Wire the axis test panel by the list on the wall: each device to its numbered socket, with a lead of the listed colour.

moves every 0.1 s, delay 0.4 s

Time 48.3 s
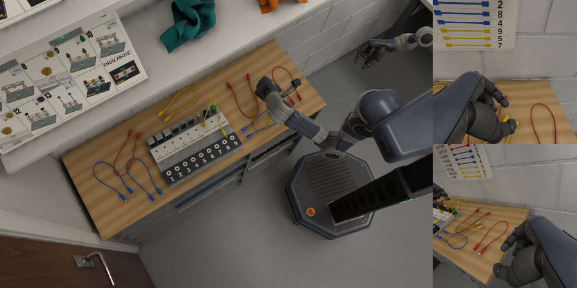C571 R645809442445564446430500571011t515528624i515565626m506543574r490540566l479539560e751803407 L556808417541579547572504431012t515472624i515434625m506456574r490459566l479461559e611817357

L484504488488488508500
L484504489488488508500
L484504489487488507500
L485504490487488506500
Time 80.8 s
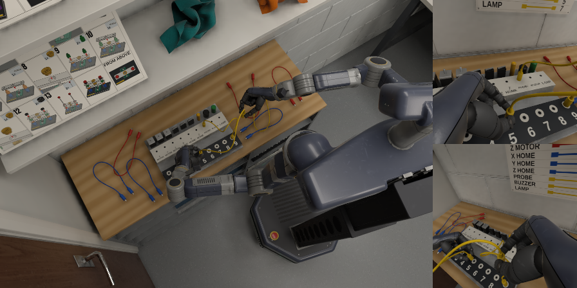C571 R525796382452570447426500568002t515535624i516558626m507545563r490543556l478541551e643780414 L482840357558574536548504412002t515465624i516442626m506455563r490457556l478458551e538813320

hold
hold
L500501500
L500504500
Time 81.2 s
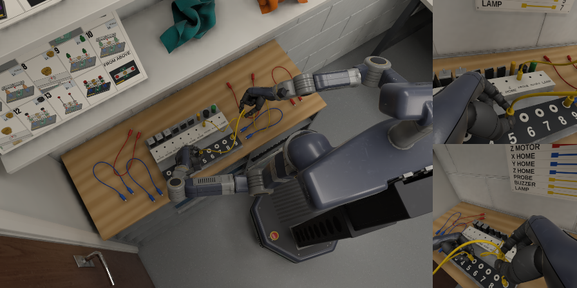C571 R525796382452569447426500568002t515535624i516558626m507545563r490543556l478541551e643780414 L482841357557574535548504412003t515466624i516442626m506455563r490457556l478458551e539813320

L501505500501500500500
L501505500
L502506499
L503506499
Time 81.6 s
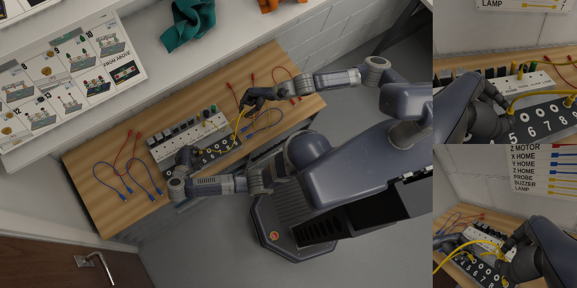C571 R525796382452569447426500568002t515535624i516558626m507545563r490543556l478541551e643780414 L482841357557574535548504413002t516465624i516441626m506455563r490457556l478458551e538813320

L503505499t500492498i502510497r500501500
L502503500t499491497i502511496
Lt498489496i502513495
Lt499487496i502514495m500500499r500499500
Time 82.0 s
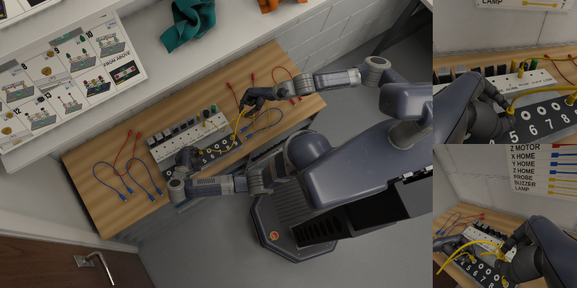C571 R525796382452569447426500568002t515535624i516558626m507545563r490543556l478541551e643780414 L482844357557573536548505413002t517465624i516441626m506455563r490457556l478458551e539813320

Lt499485495i502515495
R501499499 Lt499483494i503516494
Li503517493
Lt499480492i504520491
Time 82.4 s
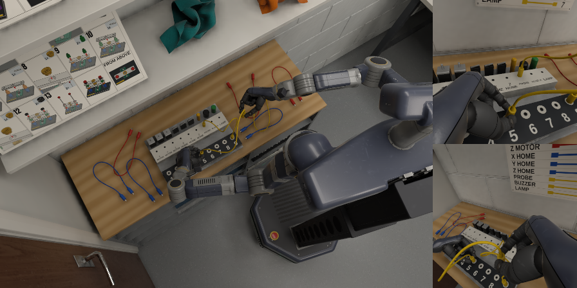C571 R525796382452569447426500568002t515535624i516558626m507545563r490543556l478541551e643780414 L482844357557574536548505413002t517465624i516442625m506455563r490458556l478458551e539813320

L501504499t500477490i504524489
L501506499t500476490
L501507500
L502505500r499500499
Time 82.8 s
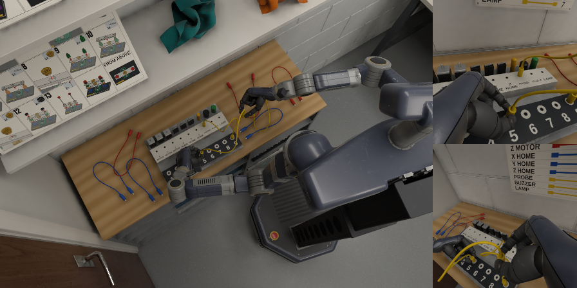C571 R525796382452569447426500568002t515535624i516558626m507545563r490543556l478541551e643780414 L482844357557574536548505413001t517465624i516443625m506455563r490457556l478458551e539813320

L500498499
L498492498t502502503i499497503m500502512r500503510l500503509
hold
L500497499t502500502i500500501
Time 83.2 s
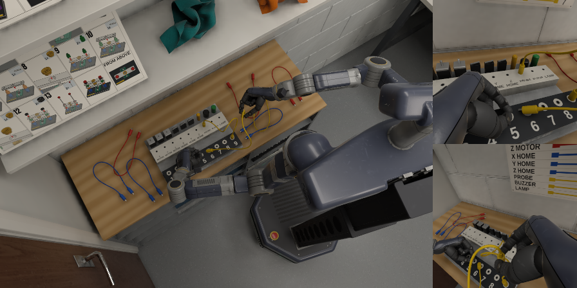C571 R525796382452569447426500568002t515535624i516558626m507545563r490543556l478541551e643780414 L482847357558573536548505413000t513458622i518450623m506455562r490457556l478458551e539813320

Lt502496499i501505498
Lt502485495i502516494m500499498r500500498l501499498
L502499500t502485494i502515494m500500497r500500497
Lt501495498i501505498m500500497r500500497l501499497
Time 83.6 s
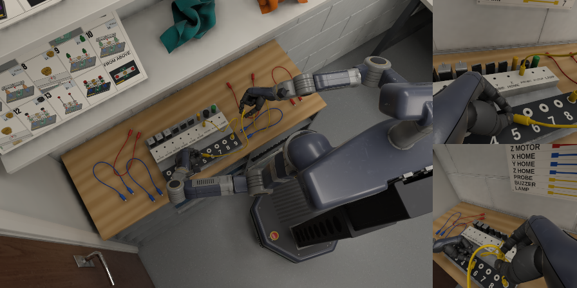C571 R525796382452569447426500568002t515535624i516558626m507545563r490543556l478541551e643780414 L481846357557574536548505413000t514460624i517447626m506457573r490460565l478461559e538813320

Lt501497499i501503499m500500497r500500497l501500497
Lm500500497l500500498
Lt501498499i500501500m500500498
Lt501504499i499495500m500500502r500500502l500500502
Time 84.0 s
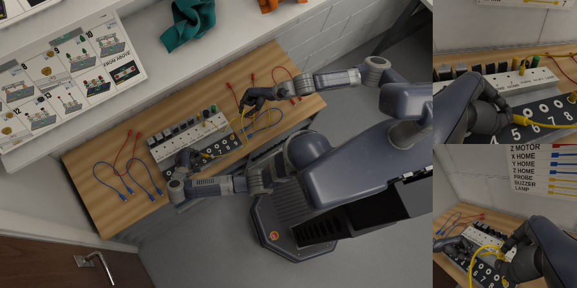C571 R525796382452569447426500568002t515535624i516558626m507545563r490543556l478541551e643780414 L481845357557574536548505413000t514459624i517449625m506457572r490460564l479460558e538813320

Lt501510500i499489500m500500505
Lt501511500i499488500
Lr500500502l500500502
Lt500503500i499496500r500500502
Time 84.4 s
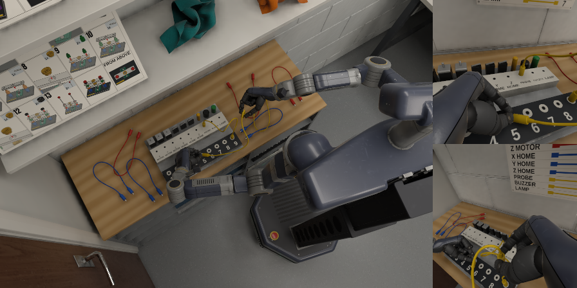C571 R525796382452569447426500568002t515535624i516558626m507545563r490543556l478541551e643780414 L482845357557574536548505413000t514460624i517448626m506457569r490460561l479460555e538813320

Lr500500502
Ll500501501
L501498499499498499500
L501495499496495498500
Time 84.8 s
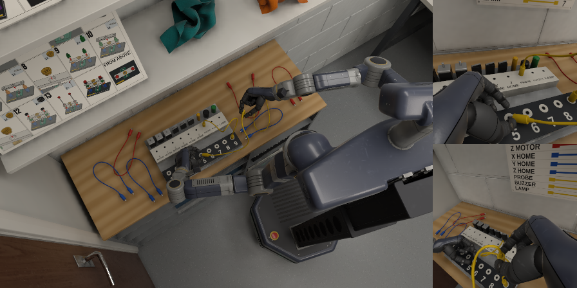C571 R525796382452569447426500568002t515535624i516558626m507545563r490543556l478541551e643780414 L482845357557574536548505413009t515470624i516436626m506457574r490460564l479460558e538813320

L501495500496495498500
hold
hold
L501499499
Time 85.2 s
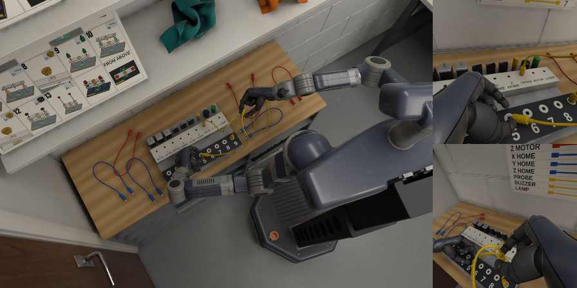C571 R525796382452569447426500568002t515535624i516558626m507545563r490543556l478541551e643780414 L482845357558573536550503414009t515471624i515436625m507456574r490460566l478461560e539813320

hold
hold
hold
hold
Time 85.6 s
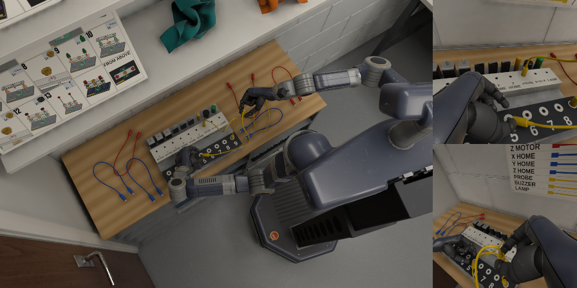C571 R525796382452569447426500568002t515535624i516558626m507545563r490543556l478541551e643780414 L482844357557574536553500415009t515471624i515436625m507456574r490460566l478461560e540814320

Lt500501500i500498500
hold
R500498499501500500500
R491489496504499498500t504517494
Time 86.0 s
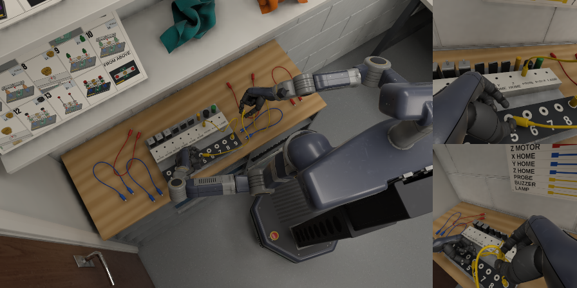C571 R525796382452569447426500568002t515535624i516558626m507545563r490543556l478541551e643780414 L481844357557574536553500415009t515471624i515436625m507456574r490460566l478461560e540814320

R482480492507499496500
R479479490511498494500
R482481491515498492500
R485482492517498492500
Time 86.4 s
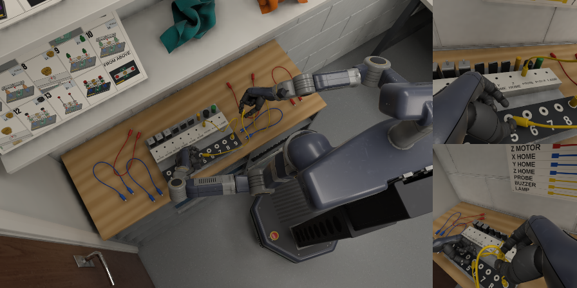C571 R524796382452570448426500568002t515535624i516558626m507545563r490543556l478541551e642780414 L482844357557574536553500415011t515471624i515434625m507456574r490460566l478461560e540814320

R486483492517498493500e467465492
R487484493516497493500e470465490
R487485493516497493500
R488486493517498493500
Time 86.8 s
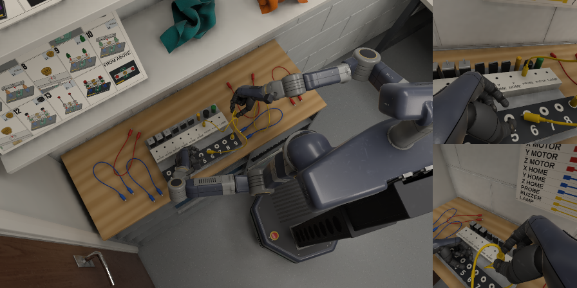C571 R515788379461583460424495565002t517534624i516558625m507545563r490543556l478541551e628767415 L481844357557574536553500415011t515471624i515434625m507456574r490460566l478461560e540814320

R488486493517498494500
R488486493517498494500 L499498498
R488487493517497494500t501517494 L496497496
R488487493518497495500 L494496495
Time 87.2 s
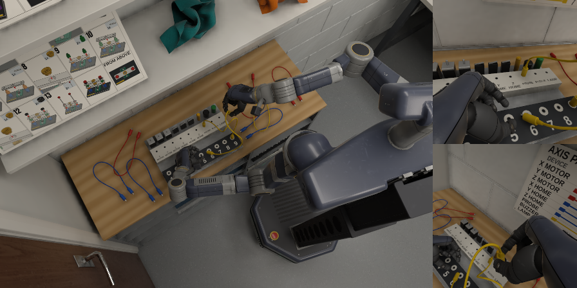C571 R509782377472594481420489559002t517534624i516558625m507545563r490543556l478541551e615753410 L482844357557574536553500415011t515471624i515434625m507456574r490460566l478461560e540814320

R488487493518498495500 L494495495
R487486493517498495500 L493495494
R487485494517497496500 L492494493
R487485497518497496500 L490493493
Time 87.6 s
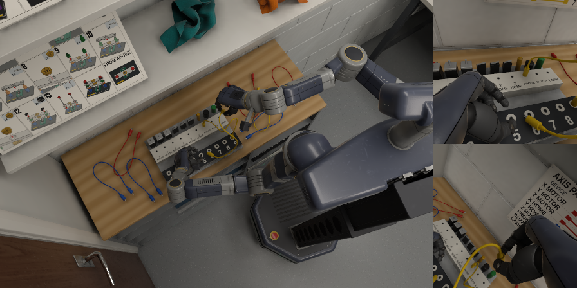C571 R504776375482598505417482552002t517534624i516558625m507545563r490543556l478541551e604743401 L480844356557574536553500415011t515471624i515434625m507456574r490460566l478461560e539813320

R486484498518498497500e486487469 L490493492
R485483498516498498500e488487469 L489493492
R485483499513498498500e489493470 L489493492
R488486500508499499500 L490494492
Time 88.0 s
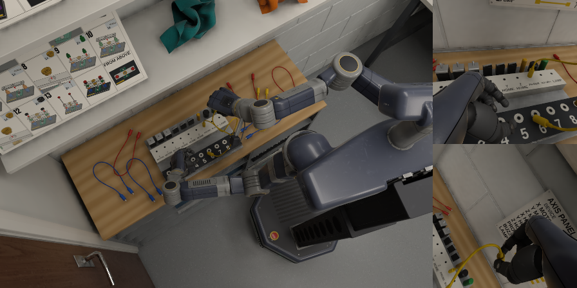C571 R498770374488595530413476543002t516534624i516558625m507545563r490543556l478541551e596736389 L476841354557573536553500415011t515471624i515434625m507456574r490460566l478461560e535812319

R491489500 L491494493
R496493500 L495496496
hold
hold
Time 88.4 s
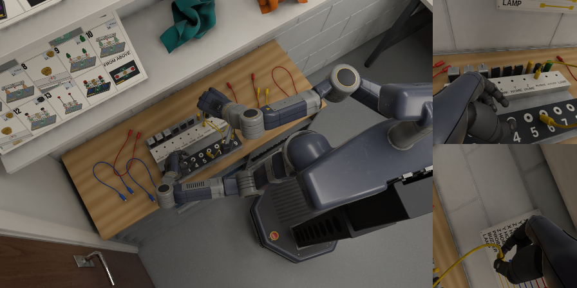C571 R491763375491586550411471535002t516534624i516558625m507545563r490543556l478541551e591732376 L471839350557573536553500415011t515471624i515434625m507456574r490460566l478461560e529810318

hold
hold
hold
R503499499 L502499500
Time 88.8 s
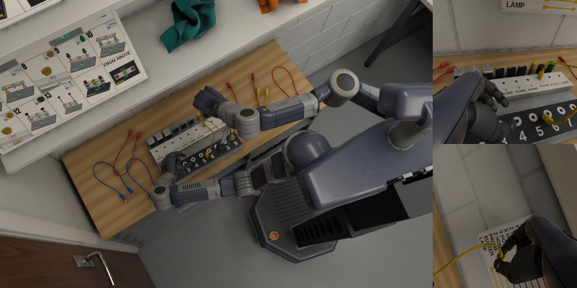C571 R489761375491586550411470535002t516534624i516558625m507545563r490543556l478541551e589731372 L469838349557573536553500415011t515471624i515434625m507456574r490460566l478461560e526808317

Rt500517494
hold
hold
hold
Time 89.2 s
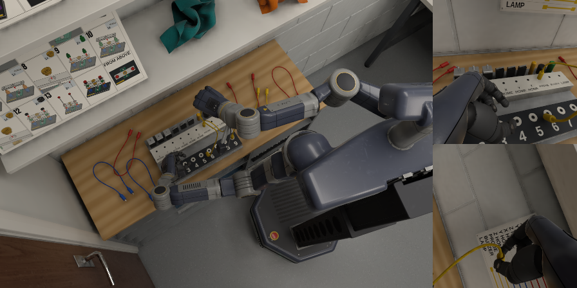C571 R489761375491586550411470535002t516534624i516558625m507545563r490543556l478541551e589731372 L469838349557574536553500415011t515471624i515434625m507456574r490460566l478461560e526808317

hold
hold
hold
hold
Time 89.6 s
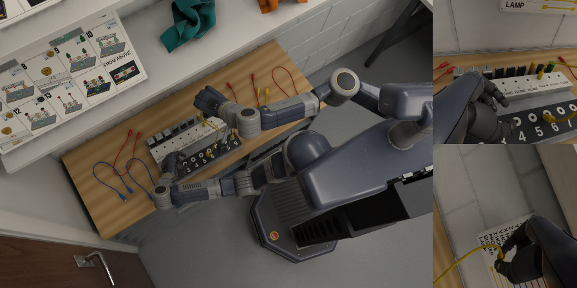C571 R489761375491586550411470535002t515535624i516558625m507545563r490543556l478541551e590731373 L469838349557574536553500415011t515471624i515434625m507456574r490460566l478461560e527808317

hold
hold
hold
hold
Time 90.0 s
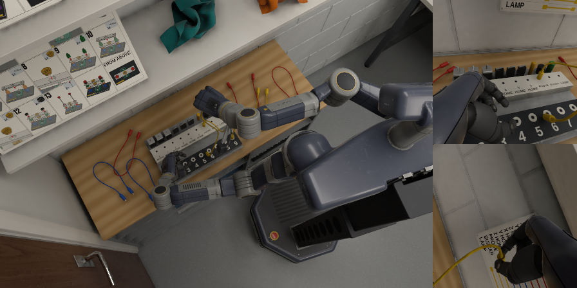C571 R489761375491586550411470535002t515535624i516558625m507545563r490543556l478541551e590731373 L469838349557574536553500415011t515471624i515434625m507456574r490460566l478461560e527808317

L508500502504506504500
L515501505508511508500
L517502506510513509500
L515501505511513508500
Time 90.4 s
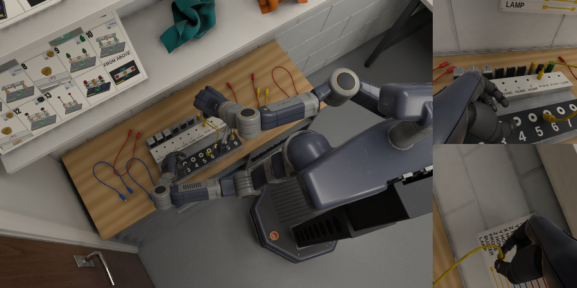C571 R489761375491586550411470535002t515535624i516558625m507545563r490543556l478541551e590731373 L469838349557574536553500415011t515471624i515434625m507456574r490460566l478461560e527808317

L513501504512513507500
L513501503512513507500
L512502503512513506500
L513503503513513505500
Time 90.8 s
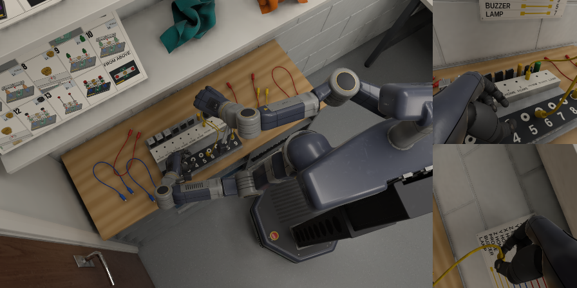C571 R489761375491586550411470535002t515535624i516558625m507545563r490543556l478541551e590731373 L474839351555575536538515409011t515471624i515434625m507456574r490460566l478461560e529809318

L513503503513514503500e491496492
L514504504513513502500e491495485
L515505502511511501500e495495484
L517506502509508501500e499497487
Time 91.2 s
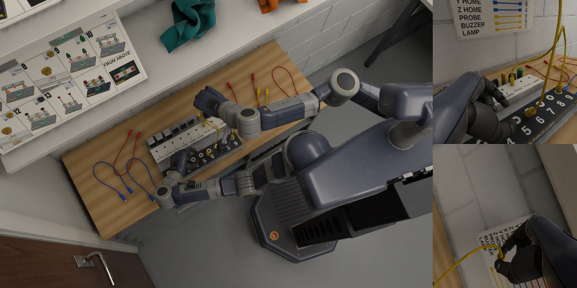C571 R489761375491586550411470535002t515535624i516558625m507545563r490543556l478541551e590731373 L479840353555574539518535408011t515471624i515434625m507456574r490460566l478461560e528809318

L516506502505504501500e505501493
L514504503e508504499
L509501502500501500500e505503501
L504500500
